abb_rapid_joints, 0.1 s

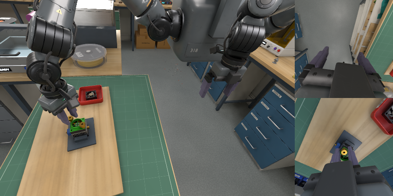R joints -7 135 -34 108 -36 30 -124, 322 -604 98, 1 0 -100, -84 55 -1, 27. L joints 134 2 -105 115 -58 34 -152, 315 -58 181, 0 0 -100, 0 -100 0, 94. Torso joints 630. Base. Camera 665 -399 520, -70 15 -70, 15 99 7
T_ROB_R: MoveAbsJ [-7.5,134.9,-33.9,108.2,-36.1,30.4,-124.3], vmax, fine, tool0;
T_ROB_R: g_MoveTo 26.7;
T_ROB_L: MoveAbsJ [134.1,1.5,-104.8,115.1,-57.6,34.1,-152.3], vmax, fine, tool0;
T_ROB_L: g_MoveTo 94.0;
Set_torso [629.6];
Set_base [0.0,0.0,0.0];

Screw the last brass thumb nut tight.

T_ROB_R: MoveAbsJ [-7.4,134.9,-33.9,108.2,-36.2,30.4,-123.9], vmax, fine, tool0;
T_ROB_R: g_MoveTo 0.0;
Set_base [0.1,0.0,0.0];
